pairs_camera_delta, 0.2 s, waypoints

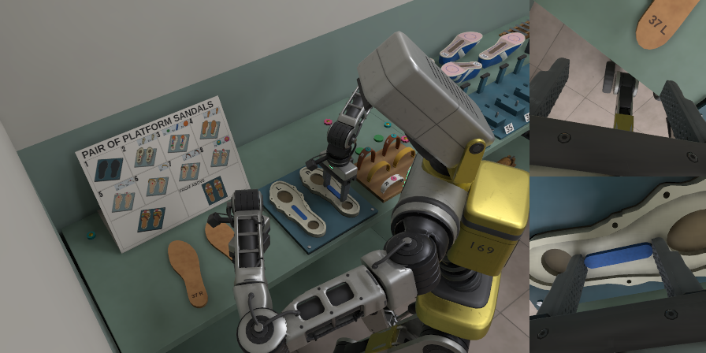R 208 40 1420, 3 71 70, -57 -56 60, 65. L -31 207 1164, 3 71 70, 48 -62 62, 90. Base. Camera 1060, -3 -71 -70

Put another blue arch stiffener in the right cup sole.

R: position x=+0 y=+1 z=+1 rotation rx=+0.0 ry=+0.1 rz=+0.0 grip=+15 | L: position x=+0 y=+0 z=+0 | base forward=+0 left=+0 turn_left=+0.0
